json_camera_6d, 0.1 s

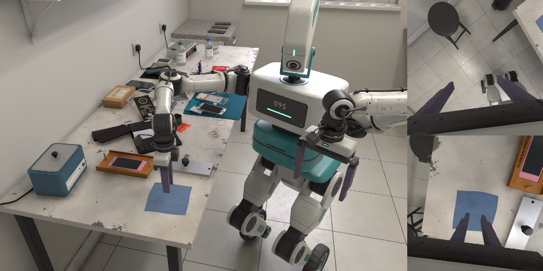R -126 177 1187, 1 83 55, 14 -55 82, 34. L 331 141 961, 1 84 54, -73 -36 57, 128. Base. Camera 854, -1 -84 -54
{"right": {"position": [-0.126, 0.177, 1.187], "rotation": [-0.990, -0.070, 0.124, 0.142, -0.549, 0.824], "gripper": 0.034}, "left": {"position": [0.331, 0.141, 0.961], "rotation": [-0.678, 0.405, -0.613, -0.735, -0.362, 0.574], "gripper": 0.128}, "base": [0.000, 0.000, 0.000]}

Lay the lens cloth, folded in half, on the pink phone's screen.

{"right": {"position": [-0.126, 0.184, 1.191], "rotation": [-0.990, -0.071, 0.125, 0.143, -0.542, 0.828], "gripper": 0.034}, "left": {"position": [0.331, 0.140, 0.961], "rotation": [-0.678, 0.405, -0.613, -0.735, -0.362, 0.573], "gripper": 0.128}, "base": [0.000, 0.000, 0.000]}
